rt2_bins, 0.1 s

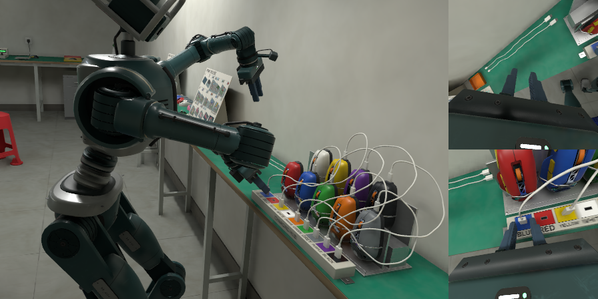R 433 52 854, 67 23 -71, 32 -95 0, 28. L 415 281 1100, 34 29 -89, -39 -82 -41, 26. Base. Camera 266 -1097 1307, 3 96 -28, 100 -1 7

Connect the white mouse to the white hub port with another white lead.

0 123 124 135 128 129 128 191 127 128 128 132 131 124 195 128 128 128
